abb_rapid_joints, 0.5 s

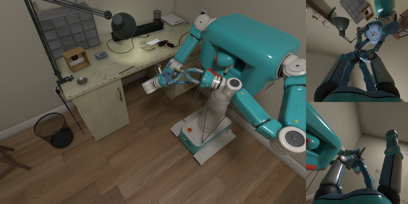R joints 39 6 -12 72 148 -95 32, 411 -65 1009, -49 59 64, 69 71 -12, 2, tips 0 -8 123, 83 0 118, 0 8 123, -85 0 118. L joints 62 45 -65 136 -10 -40 85, 395 -37 1024, 50 -87 3, -7 -8 -99, 4, tips 0 9 123, 5 0 123, 0 -8 123, -6 0 123. Torso joints 356. Camera 881 372 1540, -37 -52 -77, -82 57 1
T_ROB_R: MoveAbsJ [38.6,6.5,-11.6,72.4,148.3,-95.3,31.9], vmax, fine, tool0;
T_ROB_R: g_MoveTo 1.8;
T_ROB_R: Set_thumb [0.0,-7.6,123.3];
T_ROB_R: Set_index [82.8,0.0,118.3];
T_ROB_R: Set_middle [0.0,7.6,122.9];
T_ROB_R: Set_ring [-84.9,0.0,117.6];
T_ROB_L: MoveAbsJ [62.0,45.2,-65.0,136.4,-9.7,-39.7,84.6], vmax, fine, tool0;
T_ROB_L: g_MoveTo 4.2;
T_ROB_L: Set_thumb [0.0,9.3,123.3];
T_ROB_L: Set_index [5.3,0.0,122.8];
T_ROB_L: Set_middle [0.0,-8.2,123.3];
T_ROB_L: Set_ring [-5.5,0.0,123.0];
Set_torso [355.5];

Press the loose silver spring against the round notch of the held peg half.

T_ROB_R: MoveAbsJ [39.1,6.4,-11.7,71.5,148.7,-96.2,32.2], vmax, fine, tool0;
T_ROB_R: g_MoveTo 0.0;
T_ROB_R: Set_thumb [0.0,-2.3,120.2];
T_ROB_R: Set_index [82.7,0.0,118.4];
T_ROB_R: Set_middle [0.0,2.6,120.9];
T_ROB_R: Set_ring [-88.2,0.0,115.0];
T_ROB_L: g_MoveTo 0.0;
T_ROB_L: Set_thumb [2.0,-9.6,110.5];
T_ROB_L: Set_index [-11.9,0.0,111.5];
T_ROB_L: Set_middle [5.0,16.9,105.2];
T_ROB_L: Set_ring [5.4,3.0,117.3];
